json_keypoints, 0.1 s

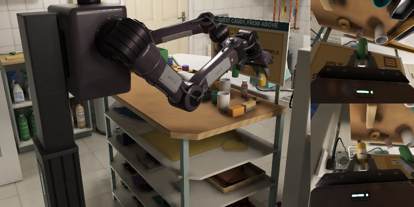R 747 -71 162, 62 15 -77, -23 97 0, 30. L 749 93 166, 62 16 -77, -24 97 0, 30. Base. Camera -278 -1011 528, 45 83 -34, 87 -49 -4
{"right": {"points": [671.6, -88.3, 254.5, 752.2, -94.9, 162.5, 740.8, -46.4, 162.4]}, "left": {"points": [674.4, 74.5, 258.2, 742.8, 117.4, 166.0, 755.0, 69.1, 166.0]}, "base": [0.0, 0.0, 0.000]}

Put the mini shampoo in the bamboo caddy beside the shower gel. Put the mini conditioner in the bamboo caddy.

{"right": {"points": [671.5, -89.7, 254.6, 751.9, -95.1, 162.6, 741.0, -48.9, 162.6]}, "left": {"points": [673.8, 73.4, 258.4, 742.5, 115.1, 166.2, 754.1, 69.2, 166.2]}, "base": [0.0, 4.6, 0.000]}
